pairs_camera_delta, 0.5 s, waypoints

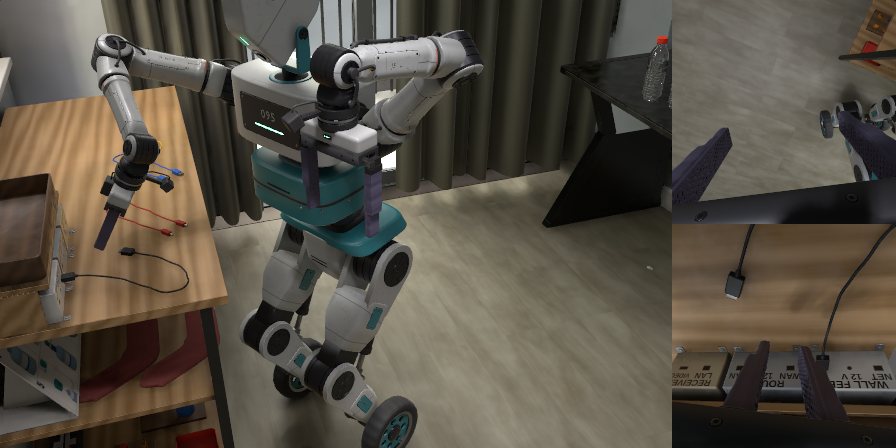R -545 35 1699, -47 77 44, 4 52 -86, 35. L 10 -17 1231, 4 85 52, -71 -34 62, 128. Base. Camera 991, -4 -85 -52

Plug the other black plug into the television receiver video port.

R: position x=+40 y=-4 z=+80 rotation rx=+1.1 ry=+14.7 rz=+8.7 grip=+12 | L: position x=+0 y=+0 z=-1 rotation rx=-0.1 ry=+0.0 rz=+0.0
